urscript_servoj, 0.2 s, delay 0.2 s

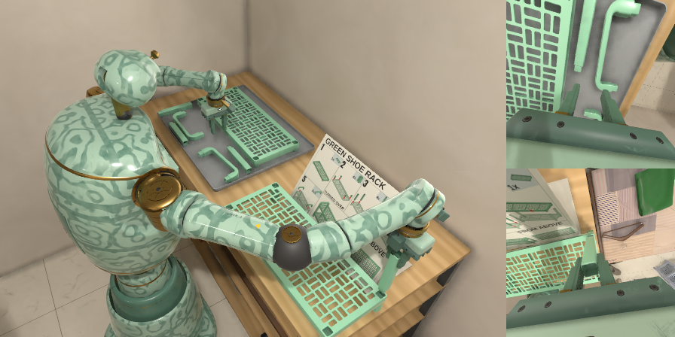R joints 110 65 -95 57 132 -120 32, 513 -583 1021, -1 0 -100, 1 -100 0, 24. L joints 79 53 -73 110 117 -115 2, 469 253 910, 0 -1 -100, -100 1 0, 40. Torso joints 290. Base. Camera -69 -850 1825, 39 62 -68, 84 -54 -1
servoj([1.9184, 1.1302, -1.6531, 0.9870, 2.2959, -2.0887, 0.5598]) # right
rq_move(199) # right
servoj([1.3711, 0.9191, -1.2712, 1.9118, 2.0447, -2.0149, 0.0411]) # left
rq_move(163) # left
set_torso([0.290])
set_base([0.000, 0.000, 0.0000])

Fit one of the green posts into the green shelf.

servoj([1.9077, 1.1355, -1.6516, 0.9967, 2.2883, -2.0742, 0.5559]) # right
rq_move(222) # right
set_base([0.000, 0.000, 0.0001])
